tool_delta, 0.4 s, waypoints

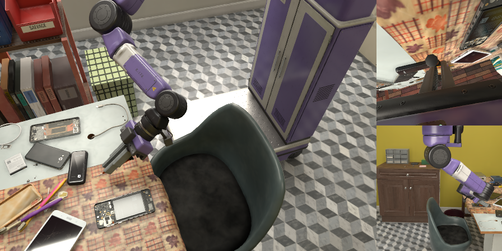R -221 773 469, -70 57 -42, 43 -13 -89, 10. Camera 826, 1 78 63, 100 -1 0

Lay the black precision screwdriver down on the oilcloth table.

R520488511495480480491
